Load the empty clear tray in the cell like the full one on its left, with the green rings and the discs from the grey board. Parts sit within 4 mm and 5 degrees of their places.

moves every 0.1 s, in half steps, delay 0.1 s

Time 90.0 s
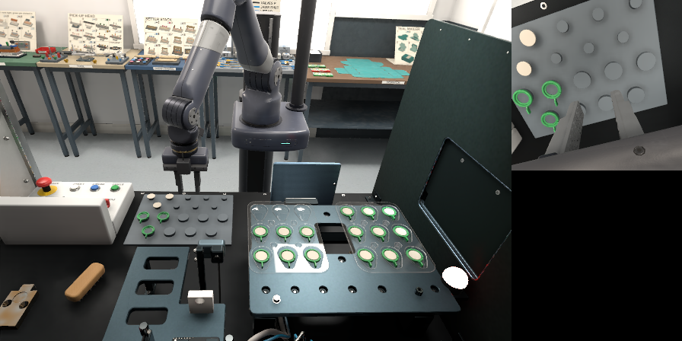C534 R455636423500600500600500502035e480510468

R431536575
R436544568
R442552560
R461552543
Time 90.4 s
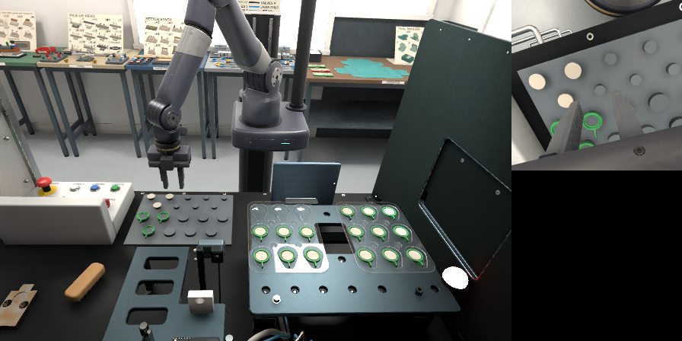C534 R443644437501600499600499502035e471513471

R479542523
R493524509
hold
hold
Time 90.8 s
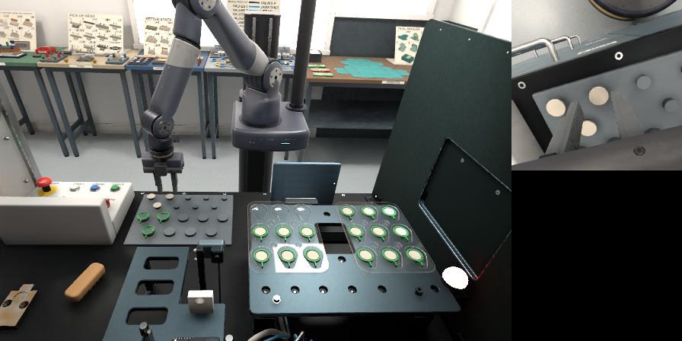C534 R437653443500600500600500502035e463519470

hold
hold
hold
R502500500
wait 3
R502510502
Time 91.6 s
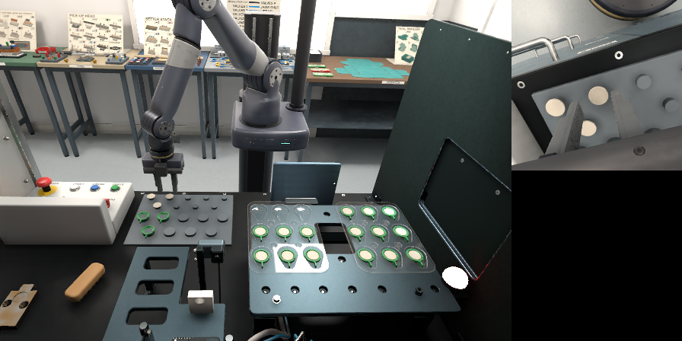C534 R437653443500600500600500502035e464519470

R504522502500498500500
R502522500
R500516500
hold
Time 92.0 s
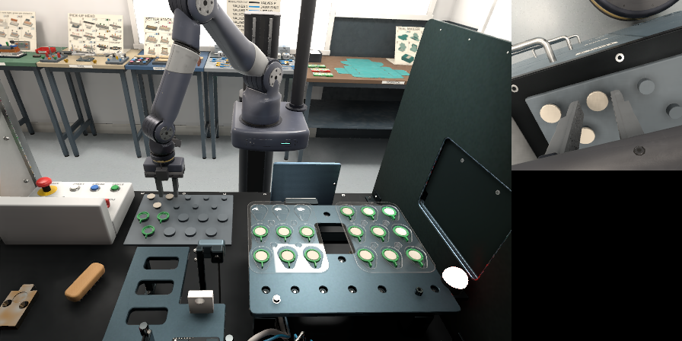C534 R437657443500600500600500503035e462522468

hold
hold
R502500500500500502487
hold
R500498502500500500500
